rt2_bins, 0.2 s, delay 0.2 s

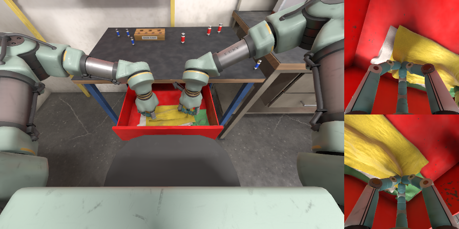R 448 -84 713, 11 0 -99, 26 -97 3, 3, tips 0 -10 145, 7 3 143, -9 5 144. L 432 98 706, 7 1 -100, 86 -50 5, 0, tips 0 8 144, 8 -6 144, -6 -1 142. Base. Head 0 55. Camera 106 -8 1185, 56 0 -83, 0 -100 -1

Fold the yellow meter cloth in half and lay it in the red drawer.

0 127 128 128 128 130 128 255 128 128 128 128 128 128 128 128 128 127 128 128 129 130 128 255 128 128 128 128 128 128 128 128 128 128 128 128 128 128
